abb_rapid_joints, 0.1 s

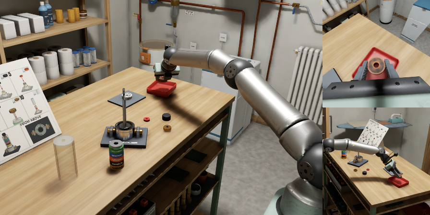R joints 33 67 25 38 -51 39 -140, 809 -413 69, 52 -47 -71, -67 -74 0, 44. Torso joints 463. Camera 14 778 651, 49 -74 -46, -82 -57 3
MoveAbsJ [32.8,67.3,24.8,37.8,-51.0,39.1,-139.8], vmax, fine, tool0;
g_MoveTo 43.7;
Set_torso [463.5];

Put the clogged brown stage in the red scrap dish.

MoveAbsJ [32.1,69.0,23.2,38.6,-51.9,36.8,-137.4], vmax, fine, tool0;
g_MoveTo 33.9;
